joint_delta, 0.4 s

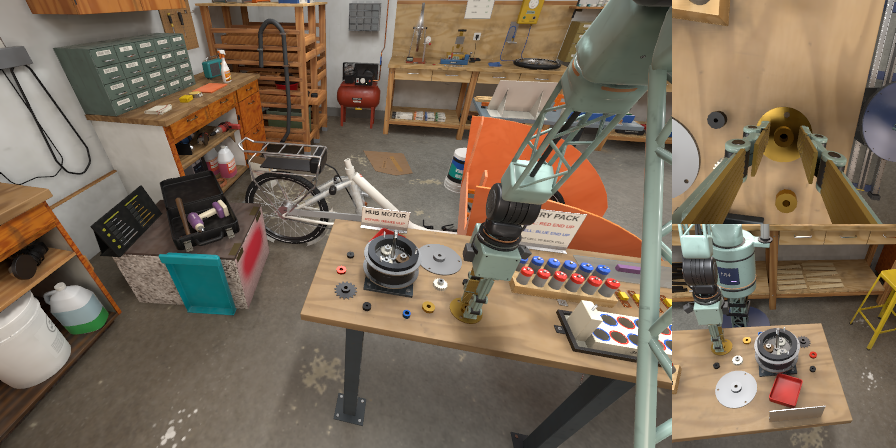R joints -7 40 116 0 24 88, 710 84 32, 0 0 -100, -99 -16 0, 44. Torso joints 148. Base. Camera 62 241 732, 74 29 -60, 36 -93 0

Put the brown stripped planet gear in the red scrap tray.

R478454472500574522486 B500500500
